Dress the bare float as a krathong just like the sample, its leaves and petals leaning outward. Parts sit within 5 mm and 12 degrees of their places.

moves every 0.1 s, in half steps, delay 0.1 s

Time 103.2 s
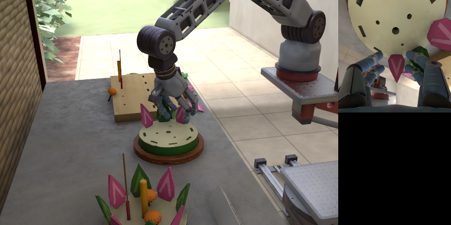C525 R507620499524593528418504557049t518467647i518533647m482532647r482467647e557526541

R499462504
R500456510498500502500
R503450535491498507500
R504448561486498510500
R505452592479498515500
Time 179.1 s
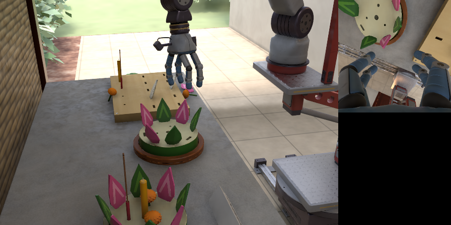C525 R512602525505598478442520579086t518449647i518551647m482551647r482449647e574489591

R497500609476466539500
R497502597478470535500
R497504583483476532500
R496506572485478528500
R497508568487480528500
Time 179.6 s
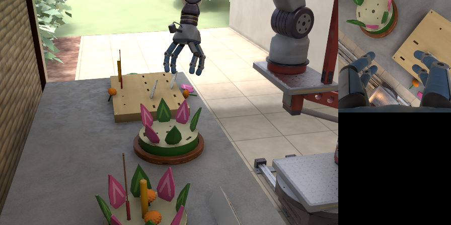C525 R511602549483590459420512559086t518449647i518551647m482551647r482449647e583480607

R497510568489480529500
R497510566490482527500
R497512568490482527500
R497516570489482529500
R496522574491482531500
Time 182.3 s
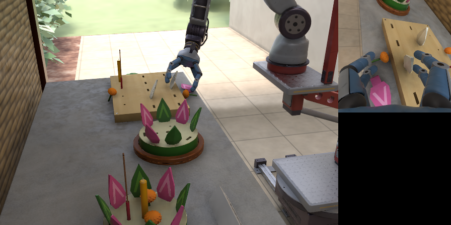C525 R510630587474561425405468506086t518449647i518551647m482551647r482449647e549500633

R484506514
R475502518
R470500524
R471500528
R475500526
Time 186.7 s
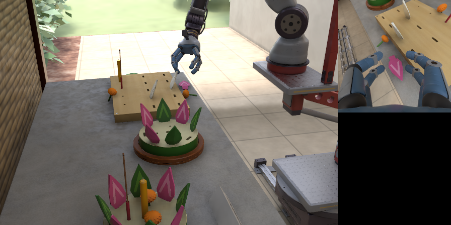C525 R514624613481564425406510532050t518467646i518533647m482533647r482467647e558495649

R500534500
R498540500500500498500
R500538500
R504528499
R511516498
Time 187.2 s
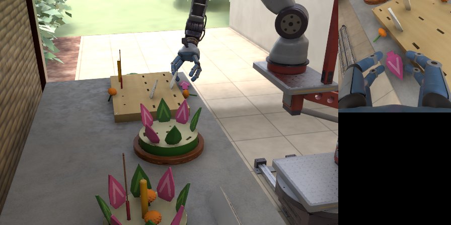C525 R514632613481564425406510532050t518467646i518533647m482533647r482467647e552501651

R520508499
R526504502
R524500504
R516500503
R508500501
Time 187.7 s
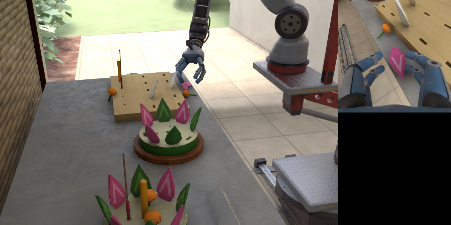C525 R519633613481564425406510533050t518467646i518533647m482533647r482467647e553501653

hold
hold
hold
R500490500
R500478500
R498464498497494506500
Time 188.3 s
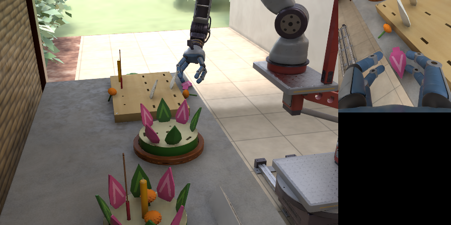C525 R520631614481564425406510533050t518467646i518533647m482533647r482467647e554500652

R497458495494488509500
R491464492494482513500
R489476490492480515500
R487488490492484513500
R491494492494490509500
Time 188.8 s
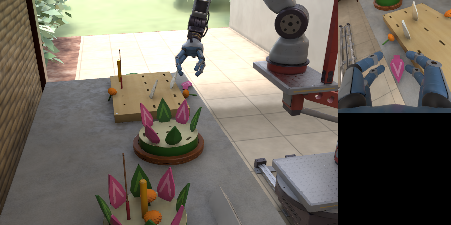C525 R518624612485559420402502521050t518467646i518533647m482533647r482467647e556498651

R495496495
hold
hold
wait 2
R500506500
R500514500502502498500
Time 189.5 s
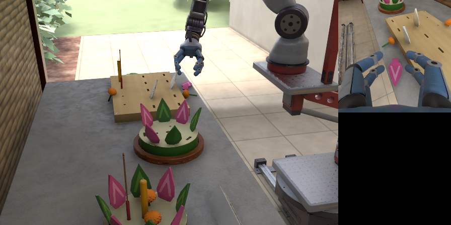C525 R517623611485557419402500518050t518467646i518533647m482533647r482467647e555498651

R500528500505504497500
R500536498505504497500
R498538498504504499500
R500532500502502500500
R500524500
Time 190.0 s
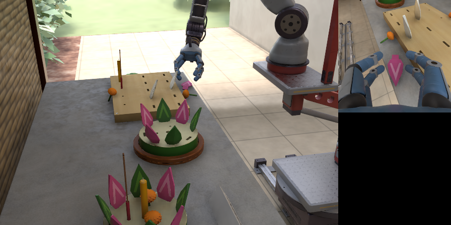C525 R517631611484560421402501520050t518467646i518533647m482533647r482467647e551503652

R500516500
hold
hold
hold
hold
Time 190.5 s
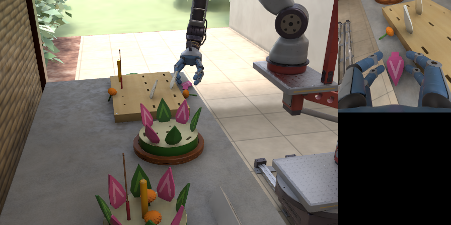C525 R517634611484559421402501520050t518467646i518533647m482533647r482467647e549504653

Rm500492500r500510500
Rm500491502r500508502
Rm500491502r500508502
Rm500490501r500510501
Rm500489500r500510501
R500502500m500488500r500511500
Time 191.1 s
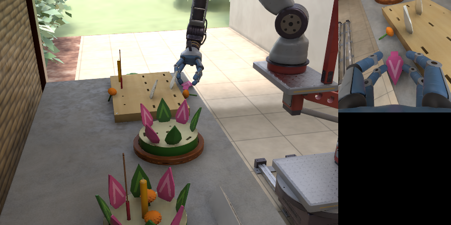C525 R517633611484560421402501520050t518467646i518533647m482525650r482475650e549504653

Rm500487499r500513499
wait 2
Rm500500501r500500501
Rm500506501r500493501
Rm500512500r500488500
Rm500512499r500488499
Rm500507497r500495498
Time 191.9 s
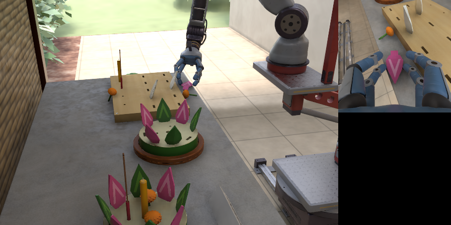C525 R517634611484560421402501520050t518467646i518533647m482532652r482466652e549504653

Rr500500497
Rm500499497
Rm500498498r500501497
Rm500498498r500501498
hold
Rr500500499
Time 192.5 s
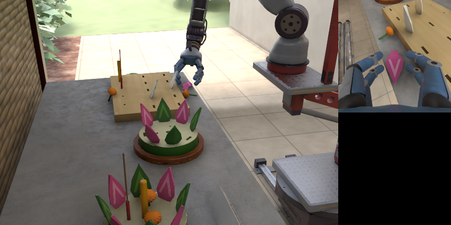C525 R517634611484559421402501520050t518467646i518533647m482534647r482466647e549504653

hold
hold
hold
R500502500
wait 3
Rm500492500r500510500
Rm500491502r500509502
Rm500491502r500509502
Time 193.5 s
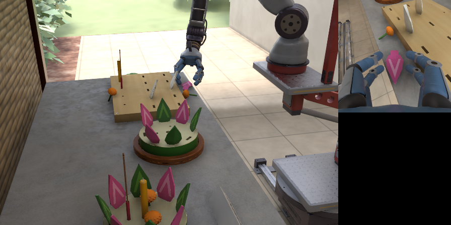C525 R517634611484559421402501520050t518467646i518533647m482531647r482470647e549505653

Rm500490501r500510501
Rm500488499r500512500
Rm500486498r500513499
Rm500486498r500514498
hold
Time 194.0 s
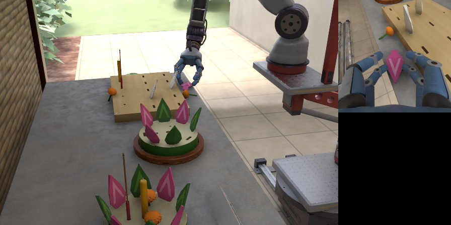C525 R517634611484560421402501520050t518467646i518533647m482525650r482475650e549505653

Rr500514497
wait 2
Rm500502500r500498500
Rm500508500r500492500
Rm500514500r500486500
Rm500512499r500487499
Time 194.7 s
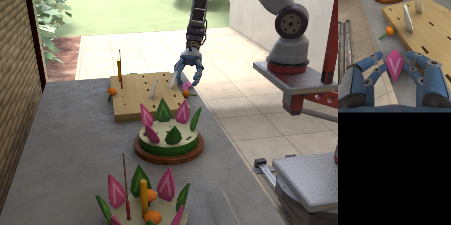C525 R517634611484560421402501520050t518467646i518533647m482531651r482468651e549505653

Rm500510498r500497499
Rm500503499r500503500
Rm500497499r500504499
Rm500495498r500502498
Rr500500497
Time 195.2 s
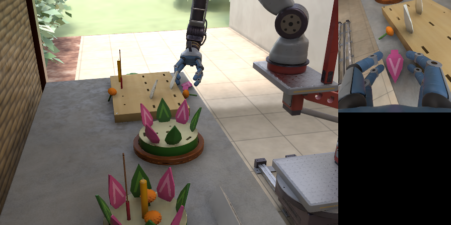C525 R517634611484559421402501520050t518467646i518533647m482537648r482467649e549505653

hold
hold
hold
R500502500
R500504500
hold
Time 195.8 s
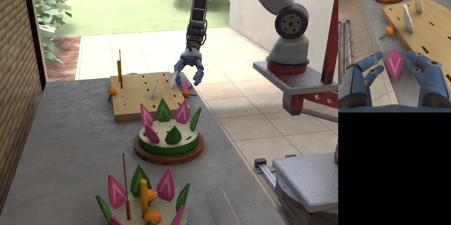C525 R517634611484559421402501520050t518467646i518533647m482535647r482466647e549505653

hold
Rm500500499
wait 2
Rm500488500r500512500
Rm500492503r500509502
Rm500492503r500510502
Rm500492502r500511500
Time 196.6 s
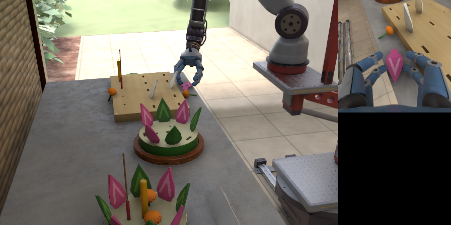C525 R517634611484560421402501520050t518467646i518533647m482527649r482473649e549505653

Rm500491501r500512499
Rm500489500r500514498
hold
R498504498
hold
Rm499491499
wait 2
R500502500
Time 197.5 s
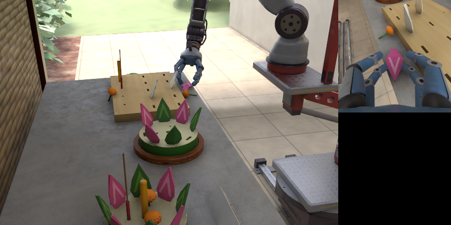C525 R517634611484560421402500520050t518467646i518533647m482525651r482474651e549505653

R502496502
R501486504
R502470502m500490498r500511497
R501444496501504492500m500488499r500510498
R500420486505508483500r500509498
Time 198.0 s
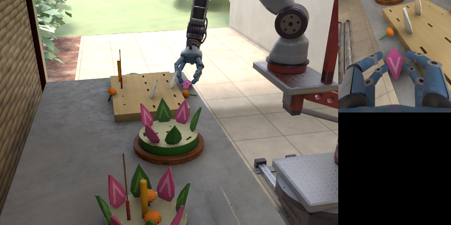C525 R517630612484560421402501521050t518467646i518533647m482526652r482477650e554500651

R500398464506514473500
R499390441508520465500
R498394415510524461500
R496408398513528458500
R496426386513530456500
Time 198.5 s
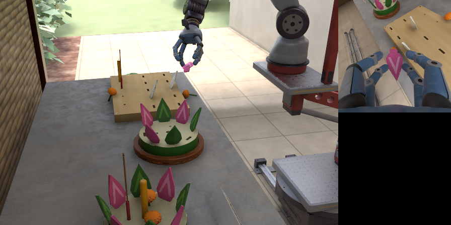C525 R517605599490569428410524536050t518467646i518533647m482525653r482477650e576482633

R497438380513532456500
R496452376515536456500
R496460372517538456500
R496470372519540456500
R496476372519540456500
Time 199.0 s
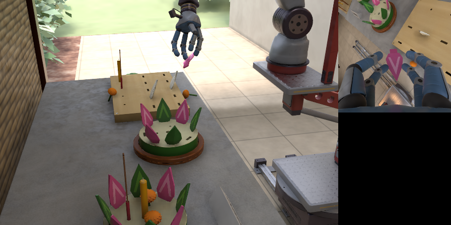C525 R516593568499580440439547564050t518467646i518533647m482525653r482477650e585478618

R496482372519542458500
R497488370521544459500
R497494370522544461500
R495500369524544463500
R497504370526544466500
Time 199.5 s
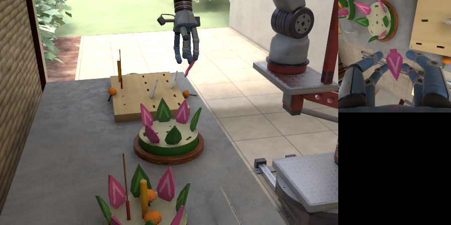C525 R514590537510589455484546587050t518467646i518533647m482525653r482477650e577484601

R497510368525544468500
R495516368525544470500
R495522368525544472500
R497530368526542476500
R497540370526540478500
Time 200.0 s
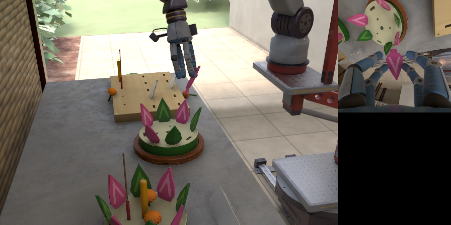C525 R513593504521593470527524593050t518467646i518533647m482525653r482477650e566501577

R497552382521536481500
R496560400519530485500
R499562431514522488500
R499562457509516491500
R499546484505510497500
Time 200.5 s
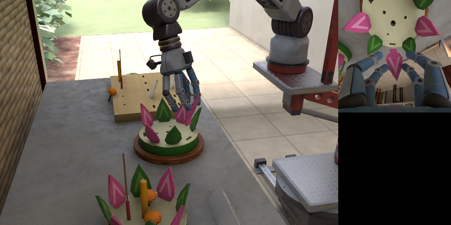C525 R512607480528594481552501585050t518467646i518533647m482525653r482477650e557527558

R499530494
R500514500
hold
hold
hold
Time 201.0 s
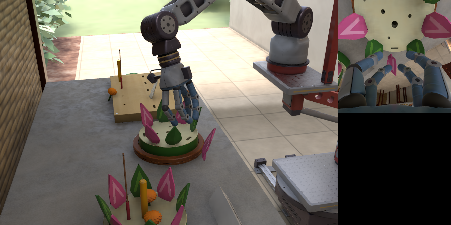C525 R512613479528594482555500584050t518467646i518533647m482514651r482486648e557529557

hold
R500500500
Rt500506500i500494500m500512496r500488498
Rt500503500i500497500m500516496r500484498
Rt500498500i500501500m500517497r500483499
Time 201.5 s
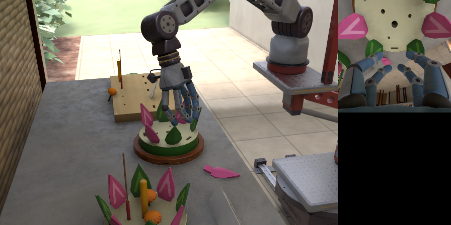C525 R512613479528594481555500584043t518471646i518530647m482522648r482477647e557529557

Rt500496500
Ri500503500r500495500
hold
hold
hold
R500488500
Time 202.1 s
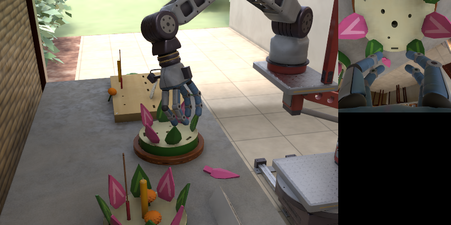C525 R512613479528594481555500584050t518467646i518533647m482533647r482467647e557529557

R500474500
R500448500
R500428500
R502406500
R500400500
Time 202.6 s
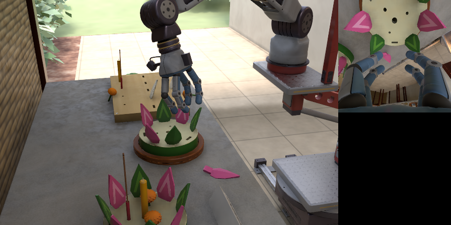C525 R512599479528594481555501584050t518467646i518533647m482533647r482467647e558525559

R500412500
R500430502
R500452500
R500470500
R500488500
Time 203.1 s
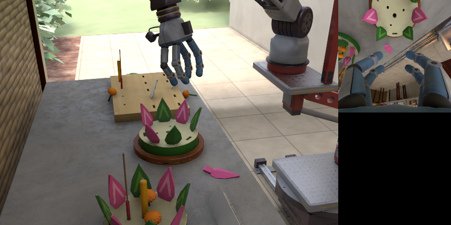C525 R512582479528594481555500584050t518467646i518533647m482533647r482467647e559523560

hold
hold
hold
B500503500
B500510500
B500522500
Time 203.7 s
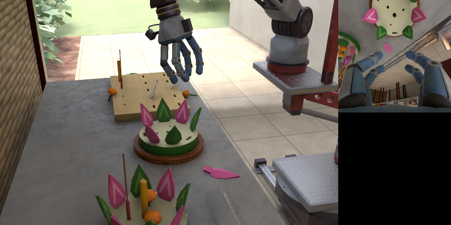C525 R512582477528594481555500584050t518467646i518533647m482533647r482467647e559523558

B500535500
B500547500
B500556500
B500563501
B500568501
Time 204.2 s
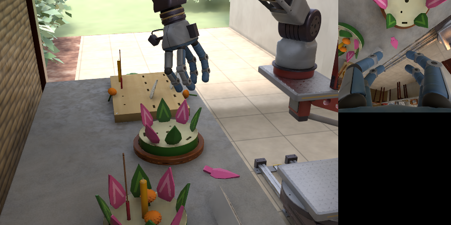C525 R516582458528594481555500584050t518467646i518533647m482533647r482467647e564523535

B500571501
B500571500
B500569500
B501565500
B501559500
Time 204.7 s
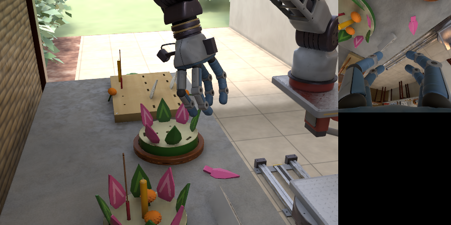C525 R523582423528594482554500584050t518467646i518533647m482533647r482467647e570523501

B500551500
B499542500
B500530500
B501518500
hold
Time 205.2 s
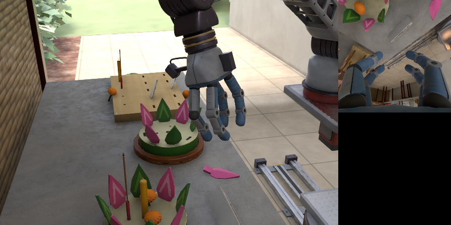C525 R527582401528594482554500584050t518467646i518533647m482533647r482467647e574523482

hold
hold
hold
hold
R500502502500494502500
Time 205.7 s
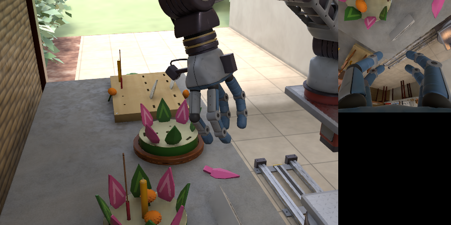C525 R527582401528594482554500584050t518467646i518533647m482533647r482467647e574523482

R499504506497488506500
R500510512494474509500
R499512516494462515500
R499518520493450519500
R500516522490442523500
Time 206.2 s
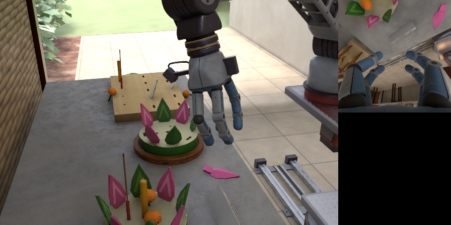C525 R527585404523596484531508595050t518467646i518533647m482533647r482467647e576518484

R498518522490436523500
R500516522492434523500
R499516520496434524500
R501516520496434524500
R499516520498432522500
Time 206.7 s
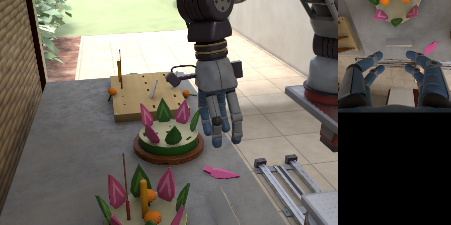C525 R527590410511599488468515594050t518467646i518533647m482533647r482467647e581511487

R499514520498432522500
R499514518501432520500
R501514518503432521500
R499516518505432519500
R499512518505432519500
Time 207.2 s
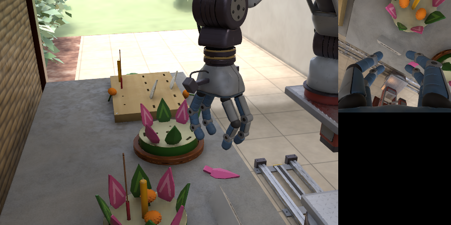C525 R526593415500600493423505563050t518467646i518533647m482533647r482467647e585506489

R499514516507432517500
R501512516509432518500
R499514516511434518500
R499514516514434516500
R501514516514432514500
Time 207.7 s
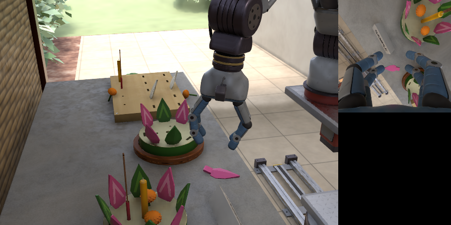C525 R526596419488599498401488510050t518467646i518533647m482533647r482467647e589502490

R501512516516432515500
R499512516516434515500
R499514516518434513500
R499514516520434513500
R500512514522434514500
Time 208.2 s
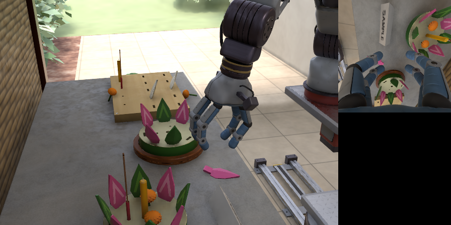C525 R526600423477597502415481451050t518467646i518533647m482533647r482467647e592500491

R500512514524434512500
R499512516527436510500
R499514516527436510500
R502514514527436510500
R502514514529438509500
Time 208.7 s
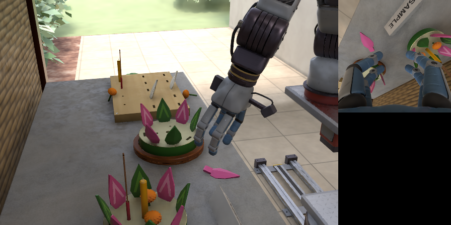C525 R525603427466594507457491410050t518467646i518533647m482533647r482467647e595498491

R500512514531438509500
R499514516533438509500
R499512516533440507500
R499514516535440508500
R499514516538440506500
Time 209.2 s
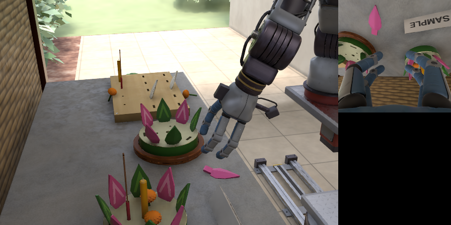C525 R525606431455589511509517402050t518467646i518533647m482533647r482467647e597498490

R502514514539442506500
R502514514539444506500
R499514516540444504500
R499514518542444505500
R499514516544444503500
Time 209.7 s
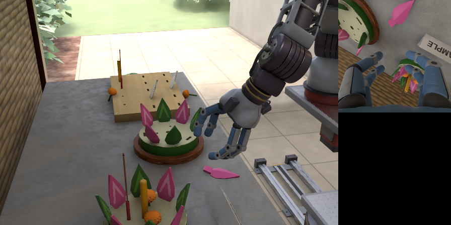C525 R525609435445582515552548429050t518467646i518533647m482533647r482467647e598498489

R501514516546446503500
R499514516546448503500
R501516516546448503500
R499516516548450502500
R499516518551450500500
